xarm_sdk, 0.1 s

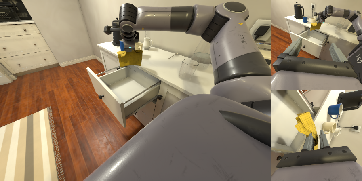R 562 -379 939, 62 -44 -65, 54 -35 76, 22. L 353 82 1024, 40 -89 -22, -91 -41 -3, 94. Camera 122 -55 1095, 57 -49 -66, -65 -76 0
right.set_servo_cartesian([562.4, -379.0, 939.1, 130.4, 1.1, 55.9])
right.set_gripper_position(198)
left.set_servo_cartesian([353.2, 81.9, 1024.4, -172.2, -77.4, -73.5])
left.set_gripper_position(850)

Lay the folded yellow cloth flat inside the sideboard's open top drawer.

right.set_servo_cartesian([602.5, -366.4, 941.2, 130.8, 1.0, 64.9])
right.set_gripper_position(2)
left.set_servo_cartesian([353.3, 81.8, 1024.0, -172.2, -77.3, -73.5])
